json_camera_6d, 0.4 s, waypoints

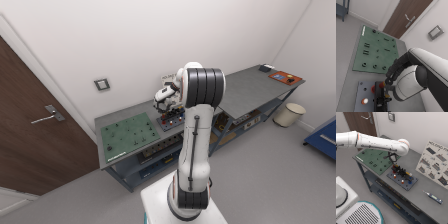R -36 -13 840, 0 71 71, -100 2 -3, 22, tips 22 42 177, 34 85 178, 9 86 178, -14 57 94, -30 56 84. Base. Head -28 45. Camera 745, 0 -71 -70
{"arm": {"position": [-0.036, -0.013, 0.840], "rotation": [0.034, 0.707, -0.706, -0.999, 0.023, -0.025], "gripper": 0.022, "thumb": [0.022, 0.042, 0.177], "index": [0.034, 0.085, 0.178], "middle": [0.009, 0.086, 0.178], "ring": [-0.014, 0.057, 0.094], "little": [-0.030, 0.056, 0.084]}, "base": [0.000, 0.000, 0.000], "head": [-0.493, 0.778]}

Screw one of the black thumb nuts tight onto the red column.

{"arm": {"position": [-0.035, -0.012, 0.841], "rotation": [0.026, 0.695, -0.718, -1.000, 0.017, -0.019], "gripper": 0.003, "thumb": [0.025, 0.073, 0.166], "index": [0.031, 0.070, 0.173], "middle": [0.008, 0.074, 0.172], "ring": [-0.014, 0.057, 0.090], "little": [-0.029, 0.057, 0.080]}, "base": [0.000, 0.000, 0.000], "head": [-0.492, 0.778]}
